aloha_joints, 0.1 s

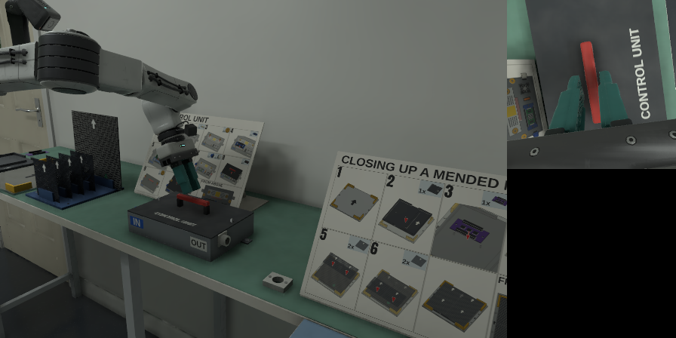R joints 61 97 -104 107 -112 83 109, 796 -156 124, 21 -39 -90, -86 -51 2, 21. Torso joints 446. Base. Camera 523 -1056 452, 43 86 -29, 89 -45 1
[1.058, 1.700, -1.811, 1.865, -1.957, 1.452, 1.897, 0.22, 0.446, 0.000, 0.000, 0.000]

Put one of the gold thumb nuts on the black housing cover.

[1.058, 1.703, -1.807, 1.866, -1.952, 1.455, 1.895, 0.22, 0.446, 0.000, 0.000, 0.000]
